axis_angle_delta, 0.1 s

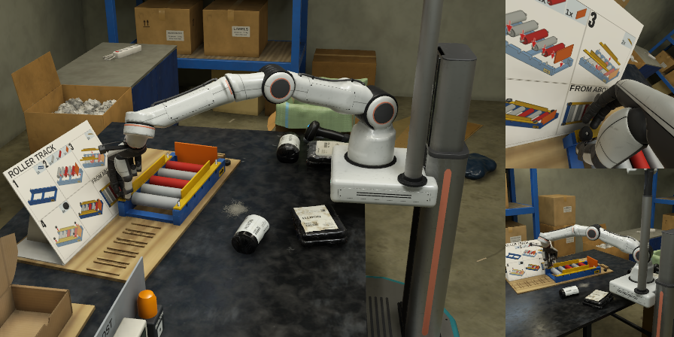R 835 230 94, -1 1 -100, 64 -77 -1, 38, tips 21 37 176, 33 96 178, 9 96 178, -14 57 92, -30 55 85. Base. Camera 206 1901 977, 12 -90 -42, -99 -13 0

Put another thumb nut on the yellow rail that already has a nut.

position: 0.0 0.0 0.5; gripper: 3.8; thumb: 0.0 0.0 0.0; index: 0.0 0.0 0.0; middle: 0.0 0.0 -0.1; ring: 0.0 0.0 0.1; little: 0.0 0.0 -0.1
